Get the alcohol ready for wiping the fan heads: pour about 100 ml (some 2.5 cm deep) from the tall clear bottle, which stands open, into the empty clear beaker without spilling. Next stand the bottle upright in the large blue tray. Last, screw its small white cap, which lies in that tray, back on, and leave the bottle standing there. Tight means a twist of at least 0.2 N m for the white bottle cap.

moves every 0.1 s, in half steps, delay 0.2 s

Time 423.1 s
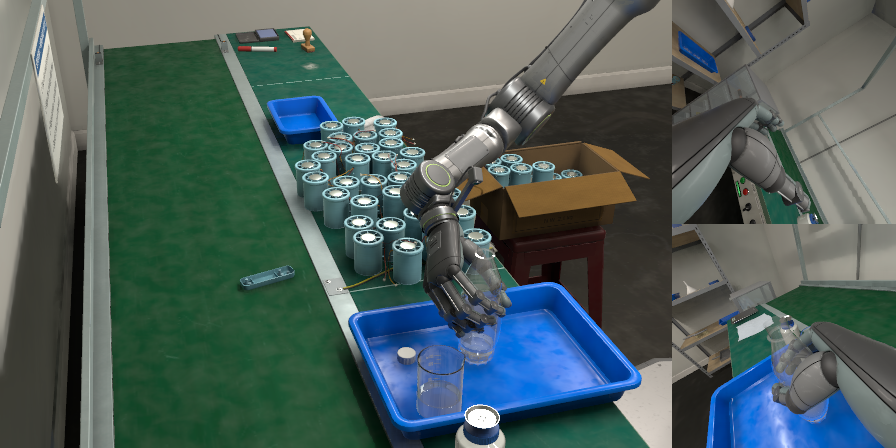C528 R560694531568561458448499415020t518535646i525569647m505577648r485587644l467606630e588655643 L709655426402491516516498599114t518513647i525376648m505376649r485375645l467377622e801655520

R502510502
R502498502
hold
hold
hold
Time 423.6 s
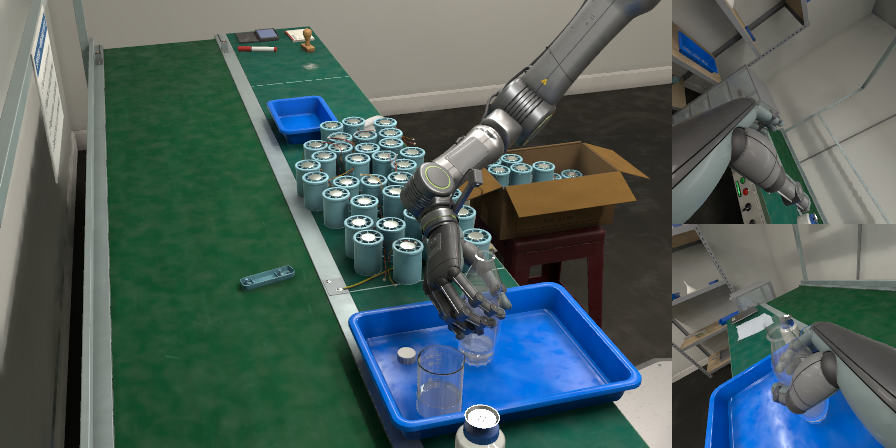C528 R560694531567561458448499415020t518535646i525570647m505577648r485587644l467606630e588655643 L709655426402491516516498599114t518513647i525376648m505376649r485375645l467377622e801655520

hold
hold
R500498502t501513497i499494499m500496499
Rt501505499i500498499m500499499r500499500
Rt501500500i500500499m500501500r500501500
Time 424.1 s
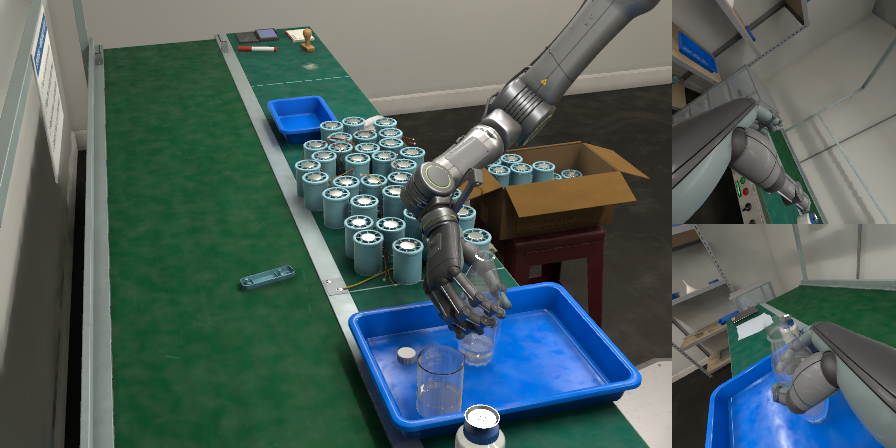C528 R560694531567561458448499415020t518535646i525570647m505577648r485587644l467606630e588655643 L709655426402491516516498599114t518513647i525376648m505376649r485375645l467377622e801655520

Rt501500500i500500499l500501500
Rt500501500i500501500m500501500r500501500l500502499
Rt499500500m500501500r500501500
Rt500498500i500503501m500503500r500503500l500504499
Rt500492500i500511501m500510500r500507500l499508497
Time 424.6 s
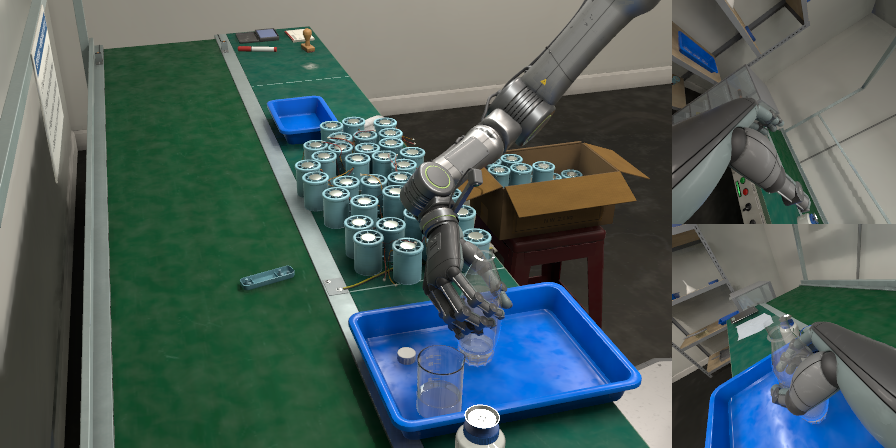C528 R560694531568561458448499415026t518532646i525572647m505579648r485589644l468605630e588655643 L709655426402491516516498599114t518513647i525376648m505376649r485375645l467377622e801655520

Rt500485501i500521501m500513500r500510500l500509497
Rt500482501i500521501m500513500r500511501l500510496
Rt500486502i500515501m500511501r500510501l500509496
Rt500493501r500506500
Rt500498500m500503500r500502500l500502499
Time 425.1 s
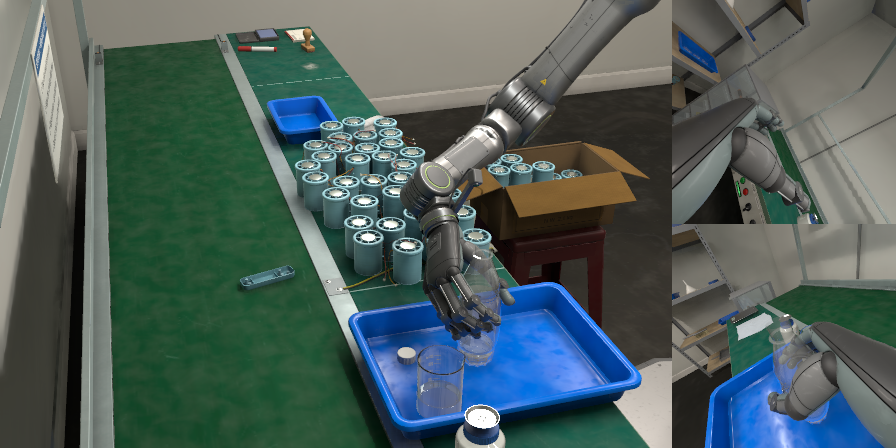C528 R560694531568561458448499415062t518515647i525595649m505594649r485601645l467617626e588655643 L709655426402491516516498599114t518513647i525376648m505376649r485375645l467377622e801655520

Rt500501500r500499500l500499500
R500496504t500499500i500502500m500502500r500501500l500501500
R489486509t500496500i500506500m500506500r500504500l500503498
R473474518i500505500r500503500l500502499
R456458530r500501500
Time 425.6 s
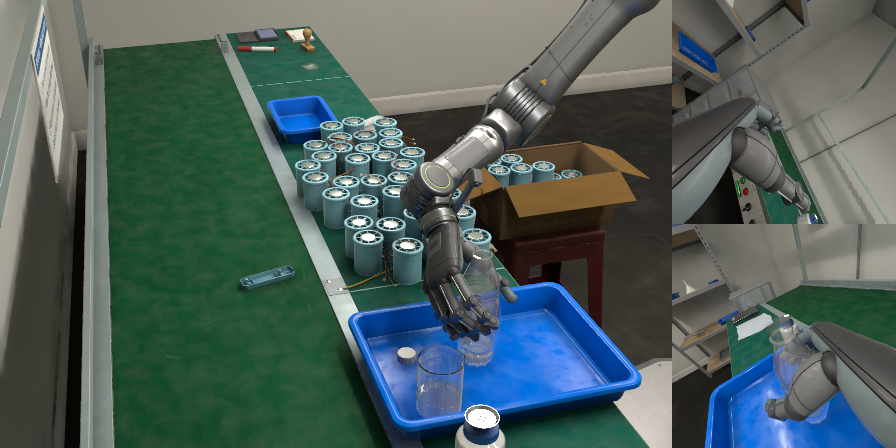C528 R560694531568561458448499415074t518509648i525601649m505601649r485606645l467621623e587655643 L709655426402491516516498599114t518513647i525376648m505376649r485375645l467377622e801655520

R443446537r500498500l500499501
R429436544500498502500r500497500
R421434546500494506500
R425450536501484516500l500498501
R435470519500476524500t500502500i500498500m500498500r500499500l500499501
